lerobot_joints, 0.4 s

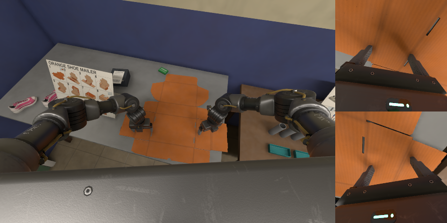R joints 53 31 -103 77 -51 -23 114, 430 -264 15, 0 0 -100, 30 -95 0, 100. L joints 51 14 -96 66 -59 -27 134, 451 135 15, 0 0 -100, -4 -100 0, 100. Torso joints 945. Base. Camera 113 -3 843, 49 -2 -87, -5 -100 0
{"right_j1.pos": 53.0, "right_j2.pos": 30.9, "right_j3.pos": -102.6, "right_j4.pos": 77.1, "right_j5.pos": -51.2, "right_j6.pos": -23.2, "right_j7.pos": 114.1, "right_grip.pos": 91, "left_j1.pos": 51.2, "left_j2.pos": 14.0, "left_j3.pos": -96.0, "left_j4.pos": 65.7, "left_j5.pos": -58.7, "left_j6.pos": -27.3, "left_j7.pos": 133.7, "left_grip.pos": 91, "t1.pos": 945.0, "forward.pos": 0.0, "left.pos": 0.0, "turn_left.pos": 0.0}

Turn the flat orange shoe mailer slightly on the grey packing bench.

{"right_j1.pos": 53.6, "right_j2.pos": 29.6, "right_j3.pos": -102.4, "right_j4.pos": 72.1, "right_j5.pos": -50.6, "right_j6.pos": -20.4, "right_j7.pos": 111.1, "right_grip.pos": 91, "left_j1.pos": 48.8, "left_j2.pos": 15.3, "left_j3.pos": -96.5, "left_j4.pos": 72.5, "left_j5.pos": -59.3, "left_j6.pos": -31.7, "left_j7.pos": 138.3, "left_grip.pos": 91, "t1.pos": 944.2, "forward.pos": 0.0, "left.pos": 0.0, "turn_left.pos": 0.0}
